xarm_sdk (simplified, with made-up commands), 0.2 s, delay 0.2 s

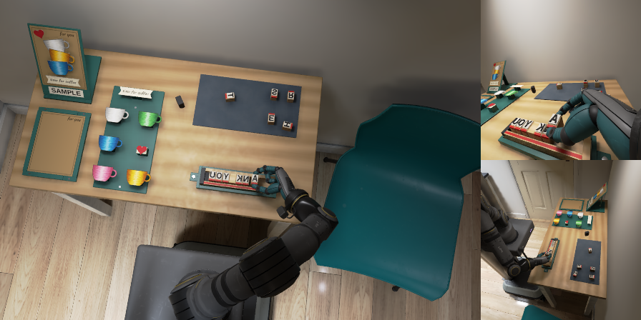R 378 -96 877, 0 83 -56, 100 0 0, 12, tips 14 22 104, 14 56 105, 5 37 53. Base. Camera 122 -77 2068, 25 2 -97, 13 -99 1
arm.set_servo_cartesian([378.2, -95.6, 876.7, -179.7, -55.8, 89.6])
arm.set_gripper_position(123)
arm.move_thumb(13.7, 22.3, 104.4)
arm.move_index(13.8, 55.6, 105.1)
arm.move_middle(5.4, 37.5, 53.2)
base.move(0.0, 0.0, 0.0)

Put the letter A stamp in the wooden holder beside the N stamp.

arm.set_servo_cartesian([379.9, -95.2, 861.3, -179.7, -55.8, 89.5])
arm.set_gripper_position(0)
arm.move_thumb(15.1, 35.2, 101.2)
arm.move_index(15.0, 43.7, 101.4)
arm.move_middle(5.4, 37.1, 53.4)
base.move(0.0, -0.1, 0.0)
